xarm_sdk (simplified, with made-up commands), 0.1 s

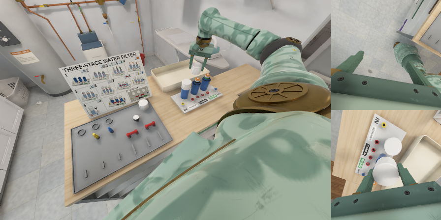R 395 -575 227, 1 1 -100, 90 44 1, 58. L 318 466 334, 0 0 -100, 0 -100 0, 110. Base. Head -43 52. Camera 98 -51 575, 44 -42 -79, -69 -73 0
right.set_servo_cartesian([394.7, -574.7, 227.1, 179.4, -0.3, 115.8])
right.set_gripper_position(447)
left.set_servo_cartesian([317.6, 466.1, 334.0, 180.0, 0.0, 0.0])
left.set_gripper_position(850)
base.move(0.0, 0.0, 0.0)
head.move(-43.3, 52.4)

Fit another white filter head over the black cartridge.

right.set_servo_cartesian([388.3, -605.4, 199.7, 179.4, 0.2, 120.7])
right.set_gripper_position(370)
left.set_servo_cartesian([317.6, 466.2, 333.9, 180.0, 0.0, 0.0])
